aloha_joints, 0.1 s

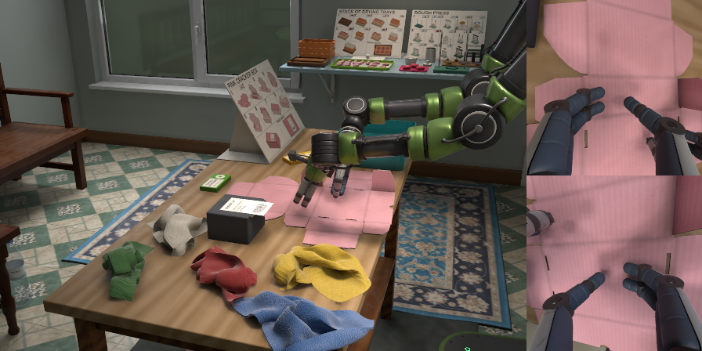R joints -3 16 66 55 -77 80, 554 -70 803, 17 23 -96, 1 -97 -23, 24, tips 0 -22 145, 12 21 147, -12 19 144. L joints -7 25 53 61 -67 64, 635 25 824, 38 -29 -88, -14 -96 25, 26, tips 0 22 146, 12 -21 147, -12 -20 147. Torso joints 668. Base. Camera 409 1473 1466, 21 -91 -37, -98 -22 -2
[-0.131, 0.437, 0.921, 1.060, -1.166, 1.112, 0.21, 0.000, 0.022, 0.146, 0.012, -0.021, 0.147, -0.012, -0.020, 0.147, -0.057, 0.275, 1.158, 0.960, -1.338, 1.399, 0.19, 0.000, -0.022, 0.145, 0.012, 0.021, 0.147, -0.012, 0.019, 0.144, 0.668, 0.000, 0.000, 0.000]

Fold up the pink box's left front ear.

[-0.122, 0.350, 1.161, 0.956, -1.272, 1.317, 0.21, 0.000, 0.022, 0.146, 0.012, -0.021, 0.147, -0.012, -0.021, 0.147, -0.055, 0.267, 1.153, 0.974, -1.319, 1.366, 0.32, 0.000, -0.022, 0.145, 0.012, 0.022, 0.146, -0.012, 0.051, 0.151, 0.667, 0.000, 0.000, 0.000]
